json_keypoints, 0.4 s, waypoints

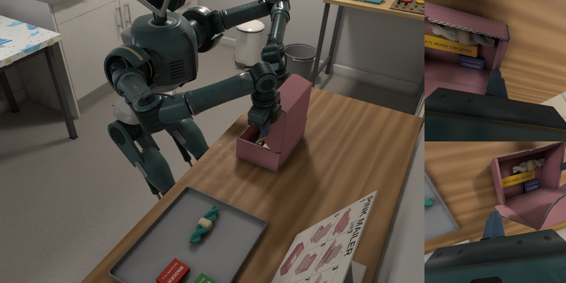R 529 -179 997, 0 23 -97, 1 97 23, 0. L 480 112 894, 35 0 -94, 0 100 0, 0. Base. Camera 872 -1025 1682, -41 66 -63, 85 53 0
{"right": {"points": [528.7, -206.6, 1113.6, 528.9, -188.8, 994.4, 529.0, -169.4, 999.0]}, "left": {"points": [438.4, 112.6, 1006.5, 480.3, 122.3, 894.0, 480.2, 102.3, 894.0]}, "base": [0.0, 0.0, 0.000]}

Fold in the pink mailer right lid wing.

{"right": {"points": [505.3, -162.7, 1112.2, 504.8, -144.2, 993.2, 504.9, -124.7, 997.9]}, "left": {"points": [440.3, 113.6, 996.2, 481.0, 123.0, 883.2, 480.9, 103.0, 883.3]}}
